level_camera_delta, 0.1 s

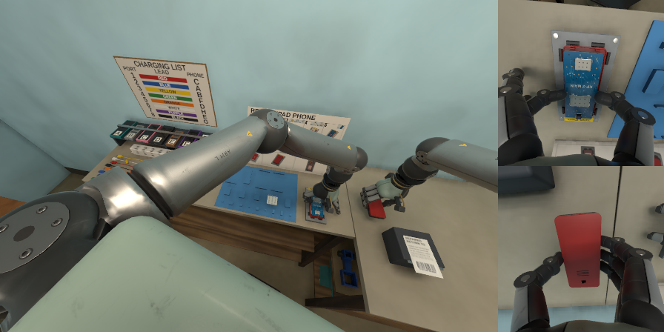R 517 624 318, 1 100 1, -98 0 22, 50, tips 0 -34 144, 23 33 146, 0 33 146, -23 34 146. L 294 664 335, 0 100 1, -98 -1 22, 39, tips 0 28 129, 23 -88 140, 0 -28 130, -23 -86 141. Base. Head 27 50. Camera 687, 0 77 64, 100 0 0

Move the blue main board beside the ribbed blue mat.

R500500500500500500485t500532489i500481496m500481496r500481496 L500490500500500500485t500497499i500502501m500504499r500501501 B500500500 E500500
